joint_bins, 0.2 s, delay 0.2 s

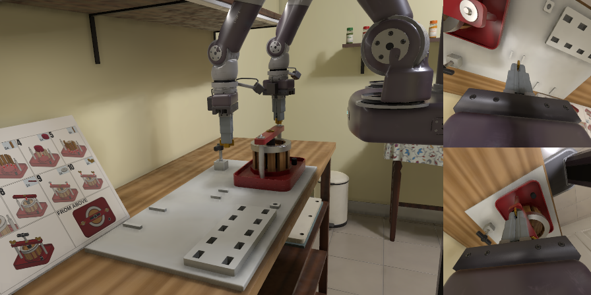R joints -3 15 26 111 0 28 -69, 388 -170 1041, 0 0 -100, -96 30 0, 4. L joints -10 23 31 91 0 35 20, 452 116 1026, 1 -1 -100, -18 98 -1, 4. Torso joints 815. Base. Camera 80 936 1222, 42 -88 -24, -91 -42 -5

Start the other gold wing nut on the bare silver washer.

128 128 128 128 128 128 128 0 115 120 127 134 127 130 172 0 128 128 128 128
